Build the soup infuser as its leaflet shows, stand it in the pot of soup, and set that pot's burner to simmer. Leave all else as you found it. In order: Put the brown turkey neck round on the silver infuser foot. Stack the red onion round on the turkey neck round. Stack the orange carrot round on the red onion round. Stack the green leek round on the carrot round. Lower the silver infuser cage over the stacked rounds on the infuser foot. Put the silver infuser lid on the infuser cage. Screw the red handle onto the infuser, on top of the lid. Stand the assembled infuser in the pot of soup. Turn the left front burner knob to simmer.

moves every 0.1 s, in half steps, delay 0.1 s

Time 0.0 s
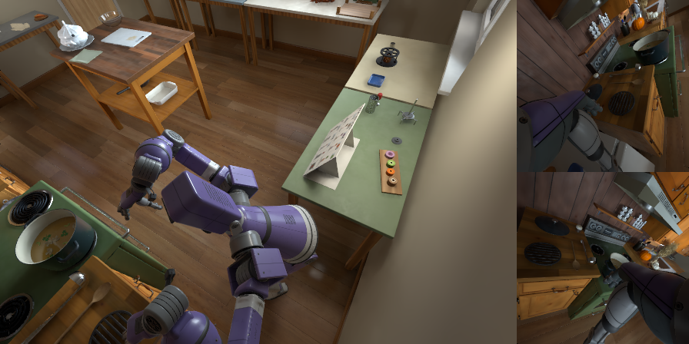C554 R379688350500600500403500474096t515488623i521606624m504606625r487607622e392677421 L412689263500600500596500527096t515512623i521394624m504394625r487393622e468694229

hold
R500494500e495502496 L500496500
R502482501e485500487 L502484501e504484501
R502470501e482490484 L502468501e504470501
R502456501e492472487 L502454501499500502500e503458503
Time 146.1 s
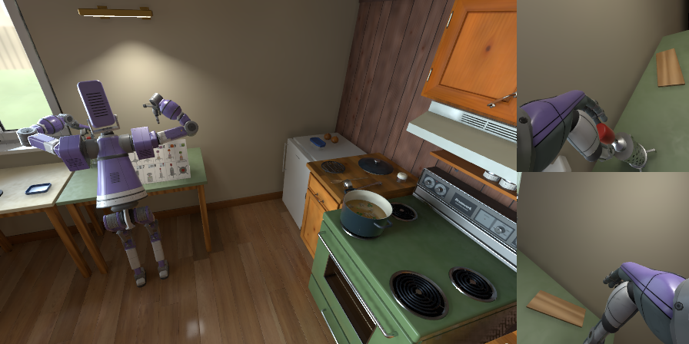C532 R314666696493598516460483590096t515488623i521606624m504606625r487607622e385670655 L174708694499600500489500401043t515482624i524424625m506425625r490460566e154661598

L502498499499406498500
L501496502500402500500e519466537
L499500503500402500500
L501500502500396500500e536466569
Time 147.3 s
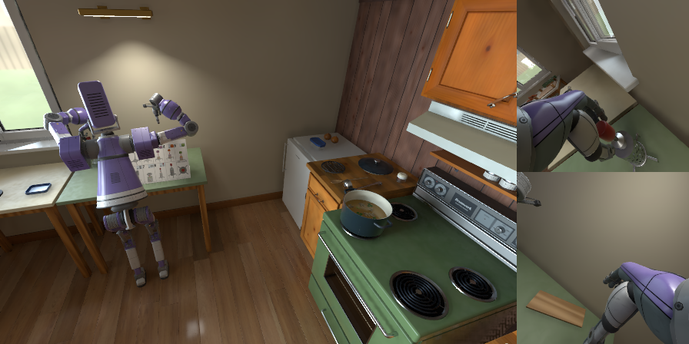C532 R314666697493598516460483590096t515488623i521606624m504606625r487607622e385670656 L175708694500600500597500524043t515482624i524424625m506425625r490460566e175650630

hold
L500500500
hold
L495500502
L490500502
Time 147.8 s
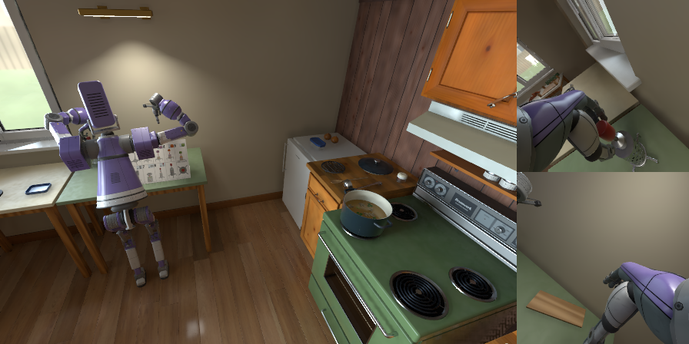C532 R314666696493598516460483590096t515488623i521606624m504606625r487607622e385670656 L174708694500600500597500524043t515482624i524424625m506425625r490460566e175651630

hold
L497500499
hold
hold
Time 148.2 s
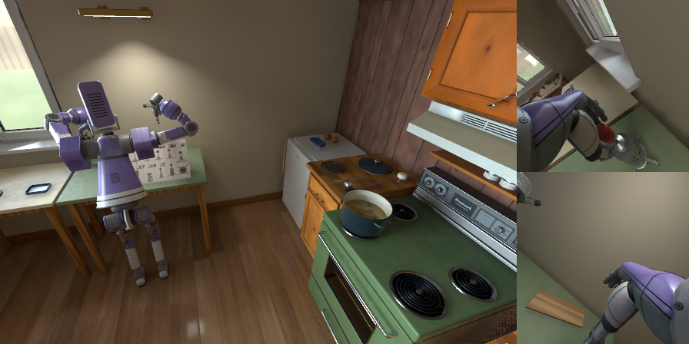C532 R314666696493598516460483590096t515488623i521606624m504606625r487607622e385670656 L173708694500600500597500524043t515482624i524424625m506425625r490460566e175651629

Lt500497500i500503500m500502500
Lt500495500i500504500m500504500
Li500504500
Lt500496500i500504500m500504500
Lt500496500i500504500m500504500
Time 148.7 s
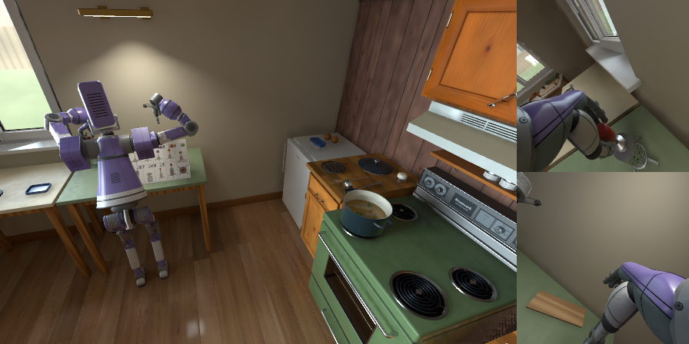C532 R314666696493598516460483590096t515488623i521606624m504606625r487607622e385670656 L173708694500600500597500524034t515477624i523429625m506429625r490460566e175651629

Li500504500m500504500
Lt500496500i500504500m500504500
Lt500499500i500504500m500504500
Lt500501500i500504500m500504500
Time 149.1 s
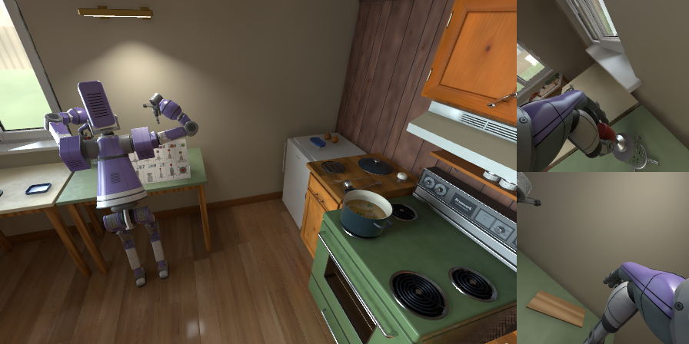C532 R314666696493598516460483590096t515488623i521606624m504606625r487607622e385670656 L173708694500600500597500524026t515475624i524434625m506433625r490460566e175651629

Li500504500m500499500
Lt501493498i500502499m500502499
Lt502481496i499507498m500507498r500500498
Lt502478494i499508497m500509497r500500497
Lt501483496m500507498
L498500501500504500500t501482494i498509497m500508496r500500497
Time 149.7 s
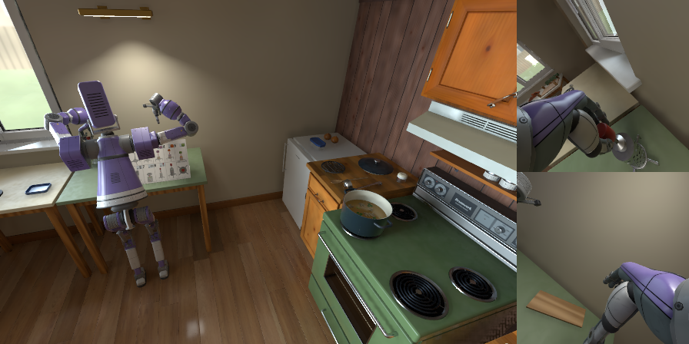C532 R314666696493598516460483590096t515488623i521606624m504606625r487607622e385670656 L173708694500600500597500524022t515473624i524436625m506435625r490460563e175651630

L500502500500524500500r500500497
L500504500500546500500t502481494
L497504499500574500500i499510497m500509497r500500497e462492447
L497504499500592500500t501479494
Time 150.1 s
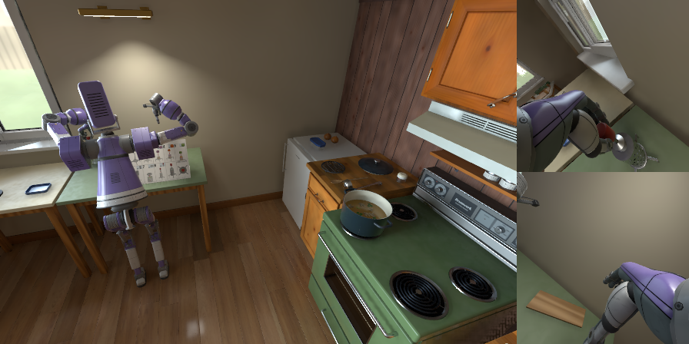C532 R314666696493598516460483590096t515488623i521606624m504606625r487607622e385670656 L173708694500600500600500499022t515473624i523436625m506435624r490460560e170650623

L497504499500600500500t502476492i499511496m500510496r500499497
L497504499499604498500t502474491i498513496m500512496e449520418
L497506499500606500500
L497506499500604500500t501474491i498512496r500499499e463530429
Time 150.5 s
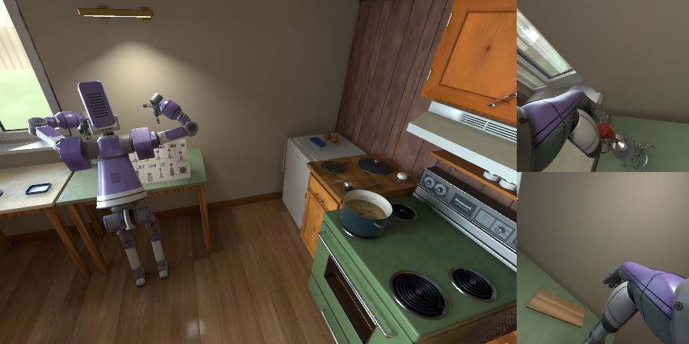C532 R314666696493598516460483590096t515488623i521606624m504606625r487607622e385670656 L173708694500600500572500431022t516473624i524436625m506436624r490459557e159653606

L497506499500598500500
L497506499500594500500
L497506499499594498500
L496506500499590498500
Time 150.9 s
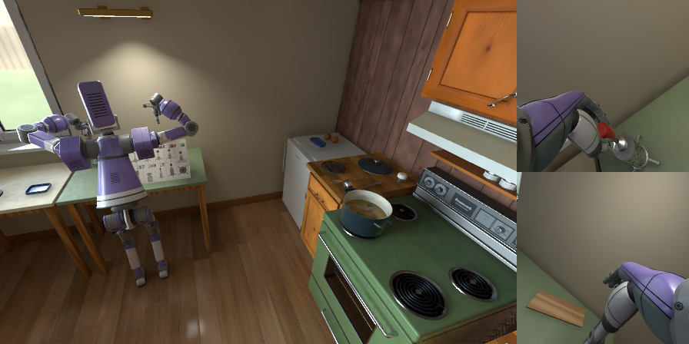C532 R314666696493598516460483590096t515488623i521606624m504606625r487607622e385670655 L174708694499600500507500400022t516472624i524436625m507435625r490458556e154660598

L496504502500590500500e495548518
L496506500500594500500
L496506500499600498500
L496506502499602498500
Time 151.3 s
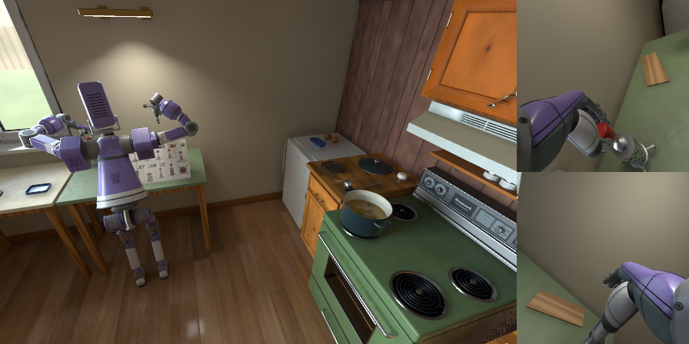C532 R314666696493598516460483590096t515488623i521606624m504606625r487607622e385670656 L173708694499600500441499419022t516472624i524436625m507436625r490458556e155668605

L499506503499602498500
L499508503497606499500
L501506502497594499500e568492605
L501506502498574501500t499475491m499512495r500499499
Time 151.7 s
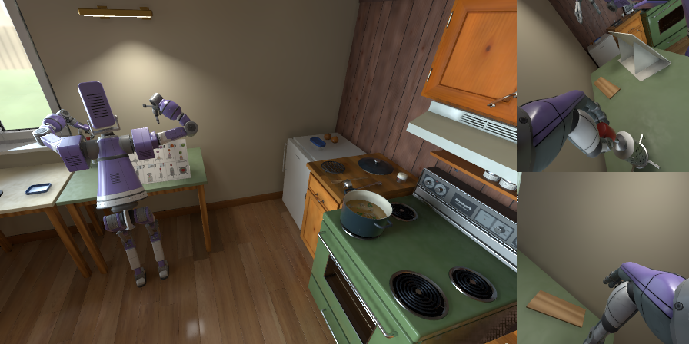C532 R314666696493598516460483590096t515488623i521606624m504606625r487607622e385670656 L173708694500600500402500482022t517472624i524436625m507436625r490458556e166670626

L501506502500546500500
L500506500498520501500
L500506500498506501500
L501506502
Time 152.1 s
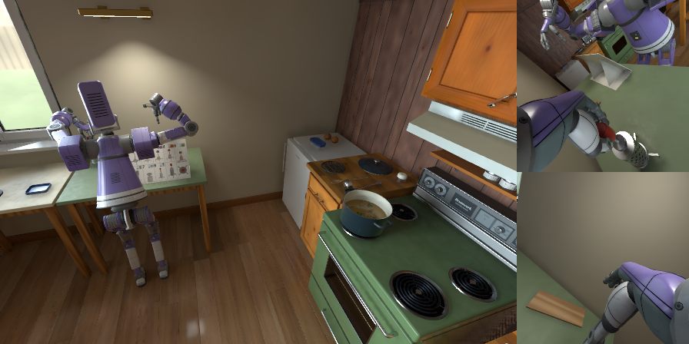C532 R314666696493598516460483590096t515488623i521606624m504606625r487607622e385670656 L173708694500600501401500510021t516472624i524436625m506436625r490457555e172669633

hold
Lt499487497i499506499m500506498
Lt500499500i500500501m500501500
Lt500501500i500499500m500499500
Lt500501500i500499500m500498500
Lt500502500i500498499m500498500
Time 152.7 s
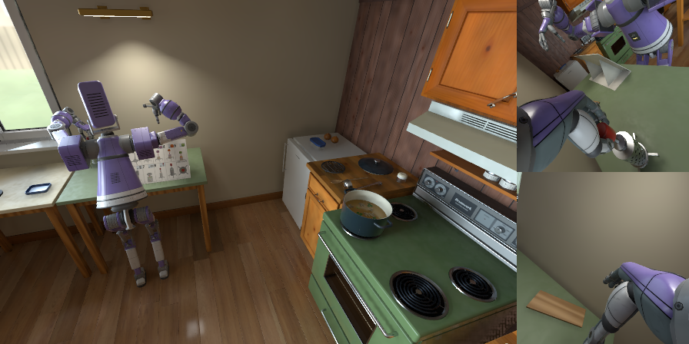C532 R314666696493598516460483590096t515488623i521606624m504606625r487607622e385670656 L173709694500600500401500510025t517474624i524434625m506434625r490457555e172669633

Lt500502500i500498500m500497500
Lt499508500i499492500m500492500r500502504
Lt499507500i499491500r500501505
Lt499505500i500494500m500494500r500501506
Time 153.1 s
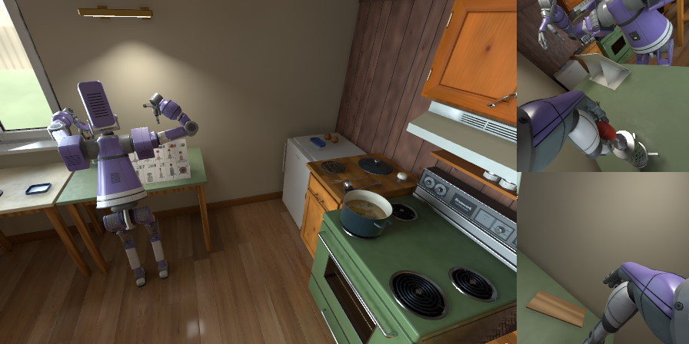C532 R314666696493598516460483590096t515488623i521606624m504606625r487607622e385670656 L173709694500600500401500510036t516479624i524428625m506429625r490458557e172669633

Li500499500r500501506
L500500500500488500500r500501505
L500500500500468500500r500501504
L499498498500444500500
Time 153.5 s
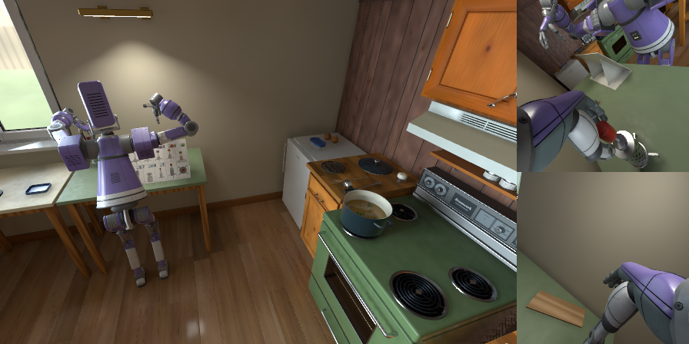C532 R314666697493598516460483590096t515488623i521606624m504606625r487607622e385670656 L173709694500600500400500504042t515482624i524425625m506425625r490459564e169670630

L498498496500418500500e435500406
L500498496502404499500
L502496495502398499500e451486397
L501494497502402499500
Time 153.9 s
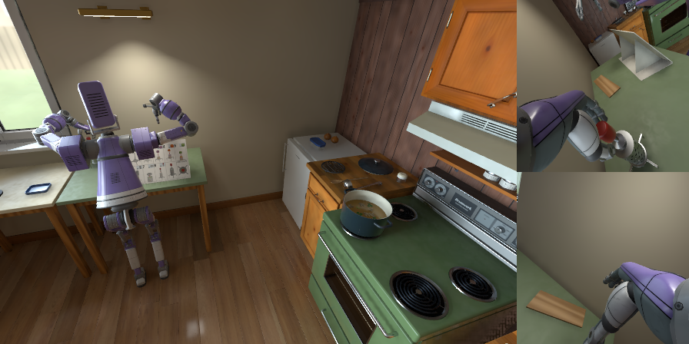C532 R314666696493598516460483590096t515488623i521606624m504606625r487607622e385670656 L173709694499600499416499445042t515482624i524425625m506425625r490460566e157669609

L502498499502402499500
L502502499502404499500
L502498499502408499500e497468464
L502498499501408497500
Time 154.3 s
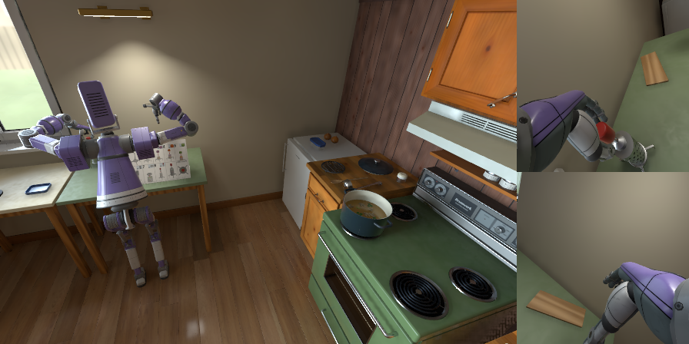C532 R314666696493598516460483590096t515488623i521606624m504606625r487607622e385670655 L173709693499600499474499403042t515482624i524425625m506425625r490460566e154663597

L503498501502406499500
L501500502500404500500
L499500503500402500500e522468547
L501500502500398500500
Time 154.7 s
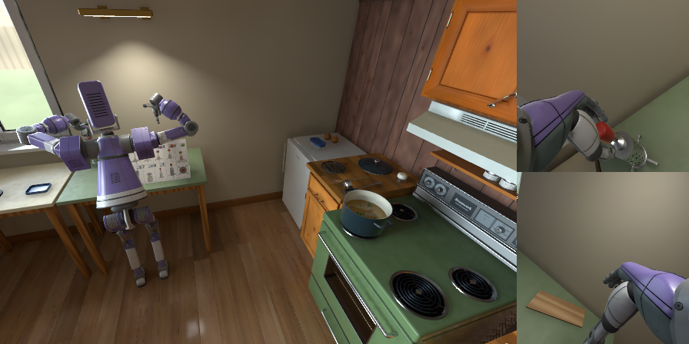C532 R314666696493598516460483590096t515488623i521606624m504606625r487607622e385670656 L173709693500600499542499409042t515482624i524425625m506425625r490460566e156657602

L501498502500396500500
L501500502500398500500e544480581
L500502500498400501500
L500500500498404501500e551492578
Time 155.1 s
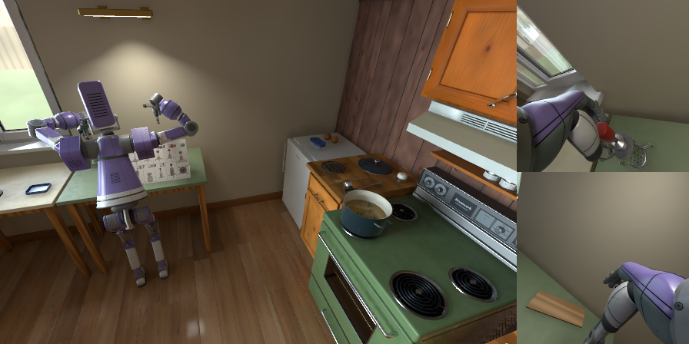C532 R314666696493598516460483590096t515488623i521606624m504606625r487607622e385670656 L173708694501600501593500464042t515482624i524425625m506425625r490460566e165653618

L502500499498422501500
L503500501498444501500e534494541
L502502499500472500500
L500500500500490500500
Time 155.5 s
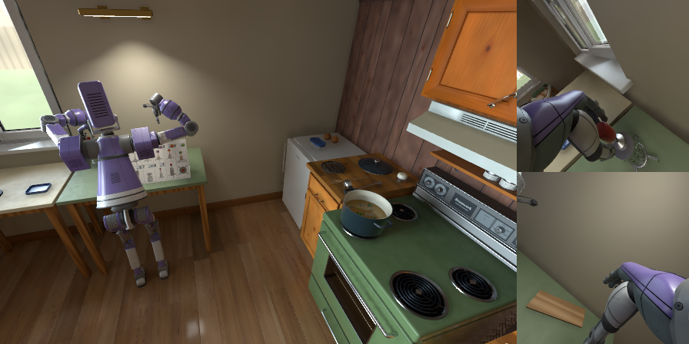C532 R314666696493598516460483590096t515488623i521606624m504606625r487607622e385670656 L174708694500600500599500514042t515482624i524425625m506425625r490460566e172652627

hold
hold
Lt500497500i500503500m500503500
Lt500495500i500505500m500504500
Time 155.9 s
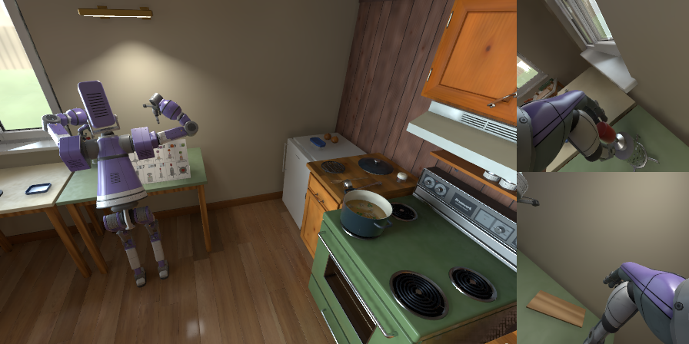C532 R314666696493598516460483590096t515488623i521606624m504606625r487607622e385670656 L173708694500600500599500516041t515482624i524426625m506425625r490460566e172652628

Lm500504500
Lt499496500i500505500m500504500
Lt499496500i500505500m500504500
Li500505500m500504500
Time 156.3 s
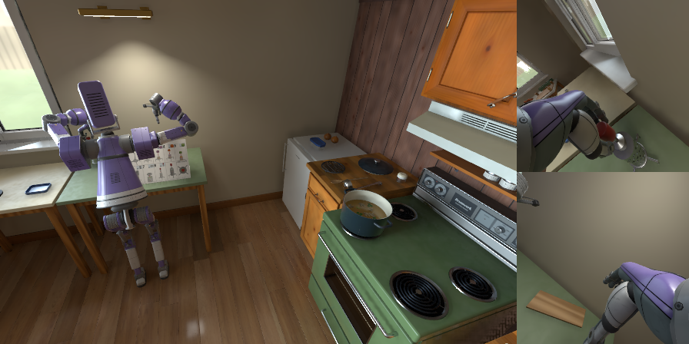C532 R314666696493598516460483590096t515488623i521606624m504606625r487607622e385670656 L173708694500600500599500516030t515476624i524432625m506431625r490460566e172652628

Lt500496500i500500499m500504500
Lt500496500i500499500m500504500
Lt500496500m500499500
Lt500499500m500501500
Lt501489497i499506499m500506498r500500498
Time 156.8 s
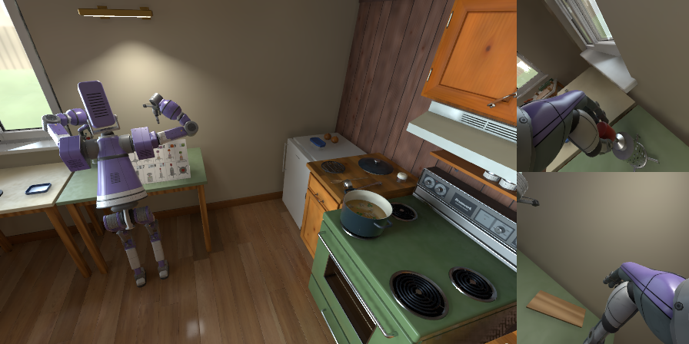C532 R314666696493598516460483590096t515488623i521606624m504606625r487607622e385670656 L173708694500600500599500516025t515472624i524432626m506433625r490460566e172652628

Lt502479493i499511497m500512496r500500497
L500502500500504500500t503474490i498514496m500514494
L500504500500522500500t502483494i499508497m500510496r500500497
L499504498500546500500t501484495i499508498r500500497e476496467
L497506499499572498500t501482494
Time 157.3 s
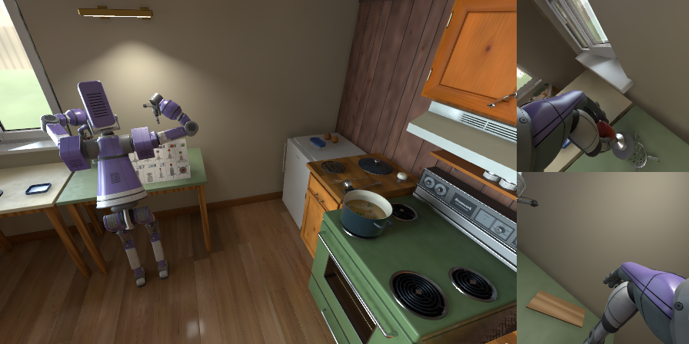C532 R314666696493598516460483590096t515488623i521606624m504606625r487607622e385670656 L173709693500600500600500499022t516471624i524433625m506434625r490460562e170652624

L497506497499590498500t501479493i499510497m500511496r500500497e453500427
L497506497500596500500t502476492i498511497m500512496
L497506497500598500500t501475491i498512497m499512495r500499497
L495506498500600500500
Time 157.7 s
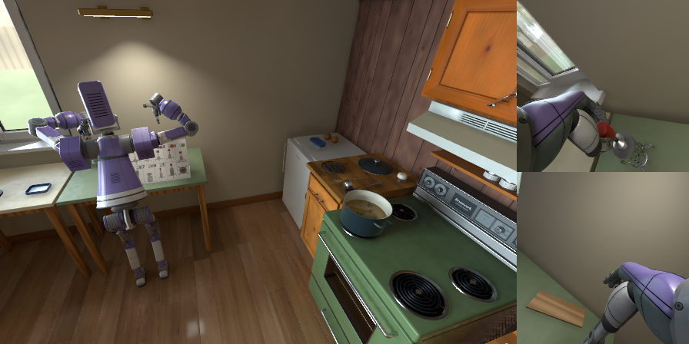C532 R314666696493598516460483590096t515488623i521606624m504606625r487607622e385670656 L173709693500600500576500435022t516471624i524433625m506434625r490459558e160654608

L495506498500598500500r500499498e468528431
L495506498500598500500
L494506501500594500500
L494506501500592500500r500499499
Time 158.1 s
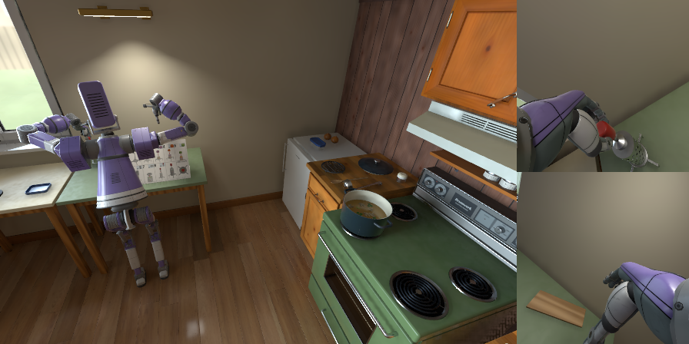C532 R314666696493598516460483590096t515488623i521606624m504606625r487607622e385670656 L173709693500600500515500401022t516470624i524433625m505435624r490458557e154660597

L492506502500590500500
L493506503500594500500
L495508502500598500500
L495508504499600498500t497476491i498513496r500499500
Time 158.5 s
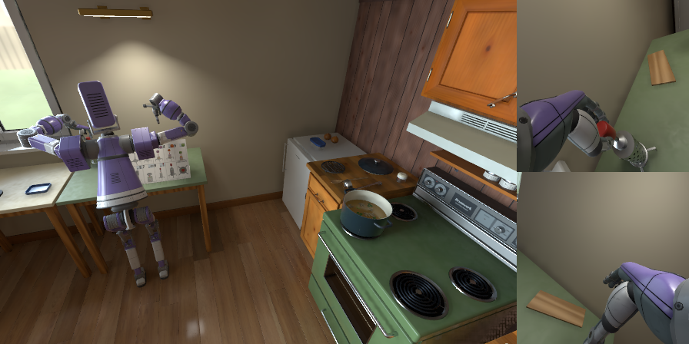C532 R314666696493598516460483590096t515488623i521606624m504606625r487607622e385670656 L172709693499600500448500414021t518470624i524433625m505435624r490457556e154666601

L496508506499600498500
L498508505500598500500
L498508505500598500500
L500508504500584500500e559498596
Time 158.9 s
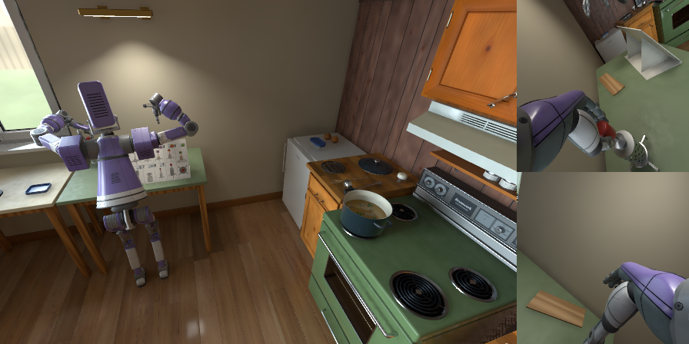C532 R314666696493598516460483590096t515488623i521606624m504606625r487607622e385670656 L171709694500600501404500471021t518470623i523433625m505435624r490457556e162670620

L503506503498564501500t495476491i499513496m501510496e555488578
L503506501498536501500
hold
Lt493476491
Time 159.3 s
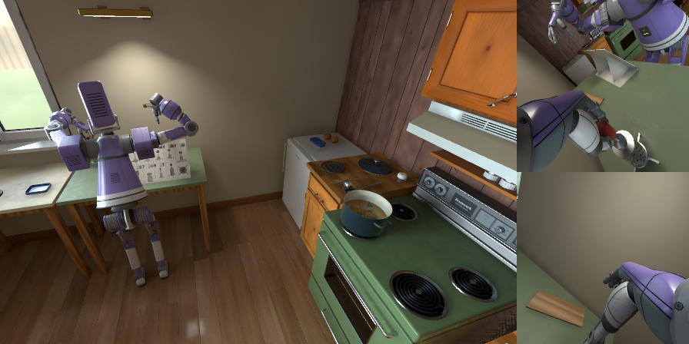C532 R314666696493598516460483590096t515488623i521606624m504606625r487607622e385670656 L172709694501600500400501500021t519470624i524433625m505435624r490457556e170669630

hold
Lt494480493i499511497m500509497
Lt497491498i500505499m500504499
Lt501500500i500499500m500499500
Lt500501500
Lt500502500i500498500m500498500
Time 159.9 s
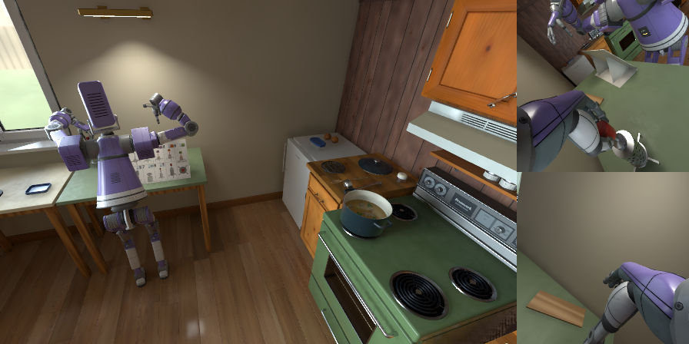C532 R314666696493598516460483590096t515488623i521606624m504606625r487607622e385670656 L172709694500600500400500500024t518471624i524431625m505434624r490457556e170669631

Lt500502500i500498500m500498500
L502502499500502500500t500505500i500496500m500496500
Lt499508500i500493500m501491500r500502504
Lt498507501i500496500m501492501r500501505
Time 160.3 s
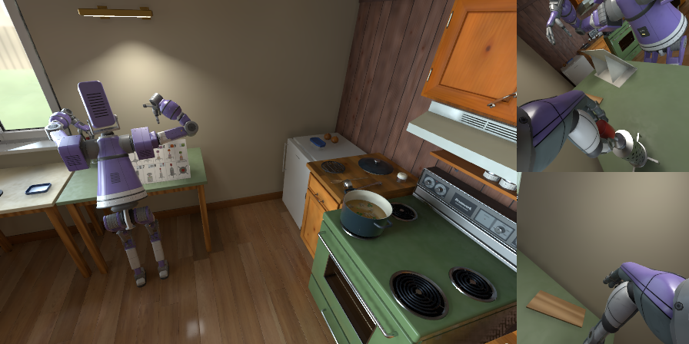C532 R314666696493598516460483590096t515488623i521606624m504606625r487607622e385670656 L172710694500600500400500501031t518475624i524428625m505431624r490457556e170669631

Lt497505501m501496501r500501505
L500498500500498500500r500501506
L500498500500484500500
L502498499500466500500r500501504
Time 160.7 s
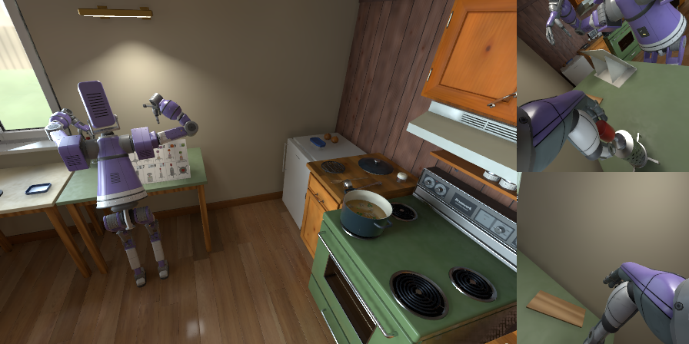C532 R314666696493598516460483590096t515488623i521606624m504606625r487607622e385670656 L172709694500600500400500499042t515481625i524424625m506425625r490459563e168669629

L503496497500442500500r500501502
L503494497500418500500e443492405
L503494497500410500500
L503498497502406499500
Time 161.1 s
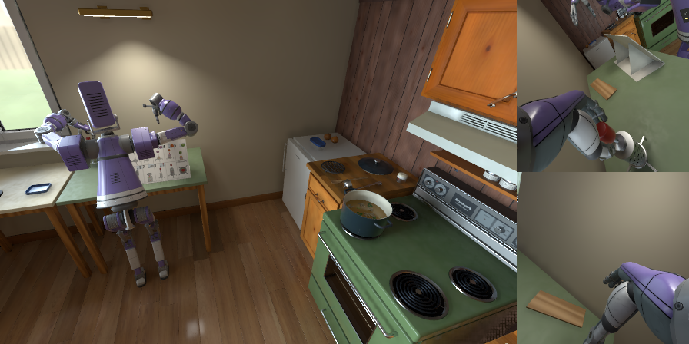C532 R314666696493598516460483590096t515488623i521606624m504606625r487607622e385670656 L173709694499600499412499452042t515482625i524424625m506425625r490460566e158668612

L502500499502408499500
Re498500501 L502498499502406499500e483474435
L502498499502410499500
L502498499502412499500
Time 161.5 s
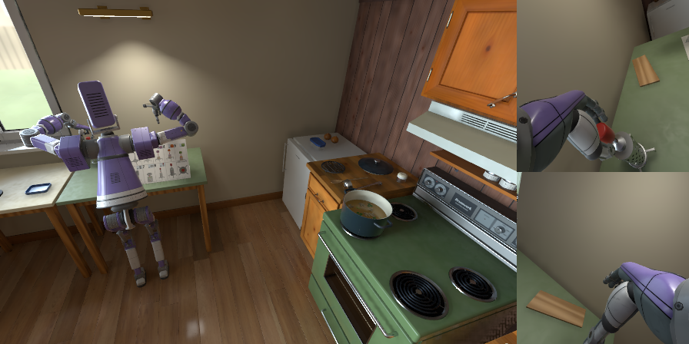C532 R314666696493598516460483590096t515488623i521606624m504606625r487607622e385670656 L173709693499600499463499407042t515482625i524424625m506425625r490460566e154663598

L500500500501424497500
L498500501502440499500
L500500500500464500500e505484506
L501500502500486500500
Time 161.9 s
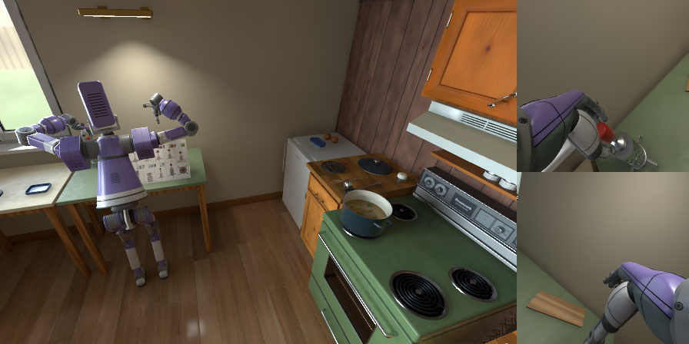C532 R314666696493598516460483590096t515488623i521606624m504606625r487607622e385670656 L173709693500600500513500401042t515482625i524424625m506425625r490460566e155659597

hold
hold
Lt500498500i500501500m500501500
Lt500494500i500505500m500505500
hold
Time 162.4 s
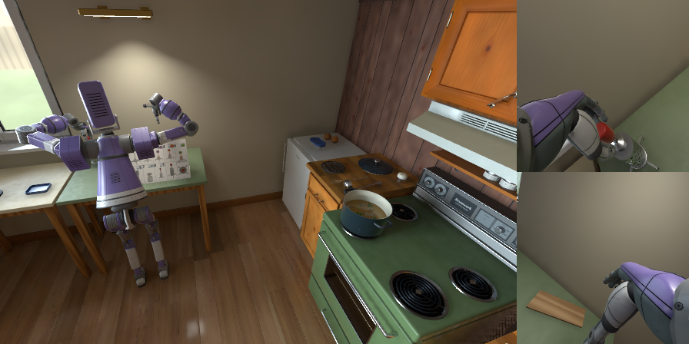C532 R314666696493598516460483590096t515488623i521606624m504606625r487607622e385670655 L173709694500600500516500401040t515481625i524425625m506426625r490460566e155659597

Lt500494500i500505500m500505500
Lt500494500i500505500m500505500
Lt500495500i500505500m500505500
Lt500495500i500505500m500502500
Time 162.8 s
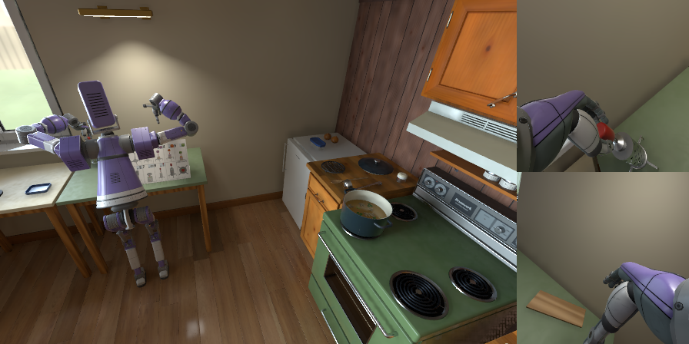C532 R314666696493598516460483590096t515488623i521606624m504606625r487607622e385670655 L173709694500600500516500401027t515473625i524432625m506432626r490460566e155659598

Lt500500499i500505500m500500499
Lt500497499i500501500m500502499
Lt501486496i499505498m500507497r500500499
Lt502477493i498509497m500512496r500500497
hold
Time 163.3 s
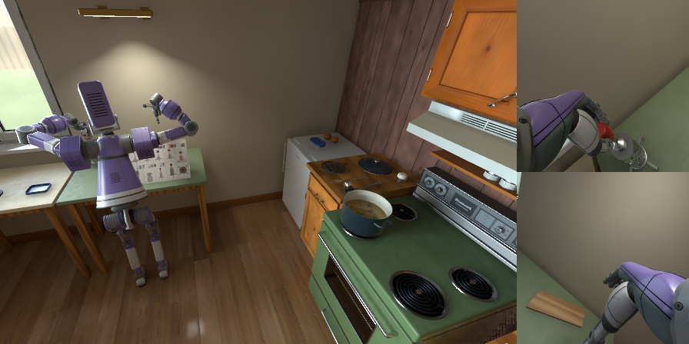C532 R314666696493598516460483590096t515488623i521606624m504606625r487607622e385670655 L173709694500600500516500401023t516472624i524435625m506432625r490460565e155659598

Lr500500497
Lr500500497
hold
Lr500500497
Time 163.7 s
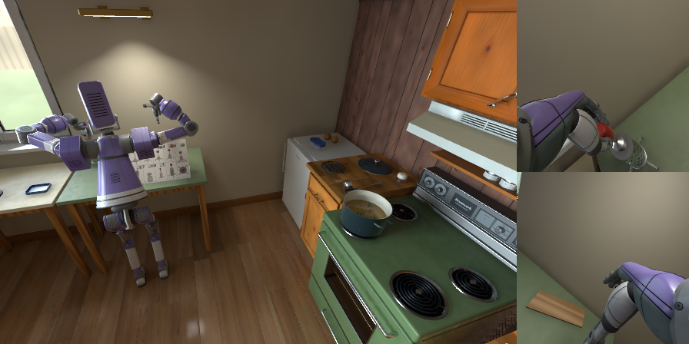C532 R314666696493598516460483590096t515488623i521606624m504606625r487607622e385670655 L173709694500600500516500401022t516471624i524435625m507433625r490460561e155659597

hold
L499500498500508500500r500499497
L499504498500522500500
L497506499500538500500
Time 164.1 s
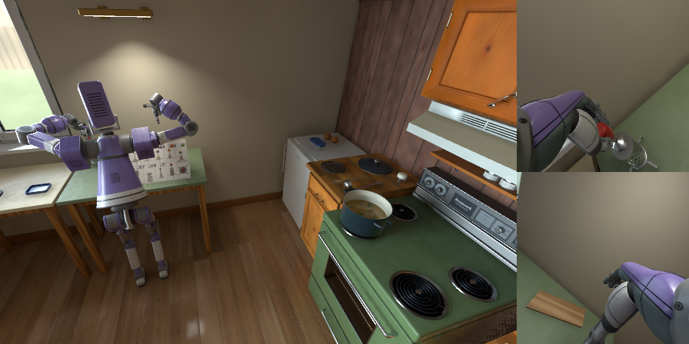C532 R314666696493598516460483590096t515488623i521606624m504606625r487607622e385670655 L173709694500600500508500400022t517471624i524435625m507433625r490459558e154660597

L497506499499552498500t499480493i499510497r500499498
L500506500499560498500t498477492i499512496m499511496
L500506500500564500500t496475491i498513496m500512496r500499499
L499506498500554500500t494473490i498514496m500512496r500499499e503512516
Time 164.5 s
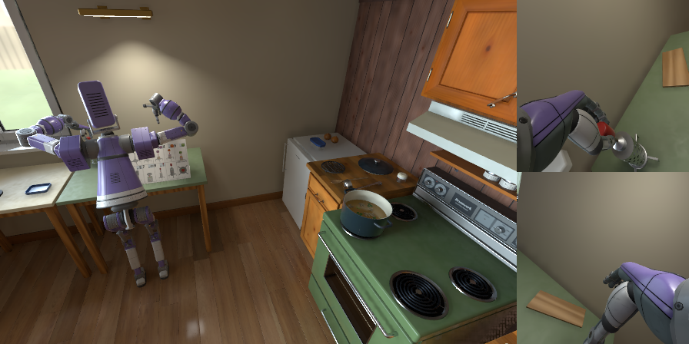C532 R314666696493598516460483590096t515488623i521606624m504606625r487607622e385670655 L173709694500600500467500405020t522470624i524435625m505435625r490458556e154664598

L497506499500542500500
L500506500498526501500t490474490i498515495
hold
Lt489474490
